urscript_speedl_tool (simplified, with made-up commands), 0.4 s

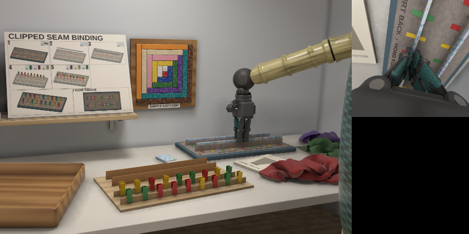R 267 358 1478, 1 100 0, -37 0 93, 5. Base. Camera 1200, 0 19 98, 100 -2 0

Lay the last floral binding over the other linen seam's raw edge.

speedl(in_tool([0.000, -0.001, 0.019, 0.00, 0.02, 0.00]), a=5)
rq_move(255)
set_base([0.000, 0.000, 0.000])
